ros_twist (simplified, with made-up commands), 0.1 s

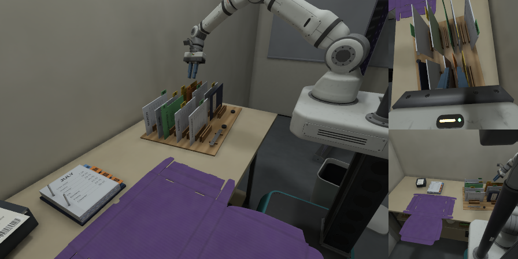R 703 -18 223, -8 50 -86, 100 1 -8, 17. Base. Camera 125 904 535, 46 -73 -51, -86 -51 -3

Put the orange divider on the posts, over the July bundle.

twist: {linear: {x: 0.022, y: -0.149, z: -0.047}, angular: {x: -0.19, y: -0.20, z: 0.29}}
gripper: {position: 0.017}
cmd_vel: {linear: {x: 0.000, y: 0.000}, angular: {z: 0.00}}
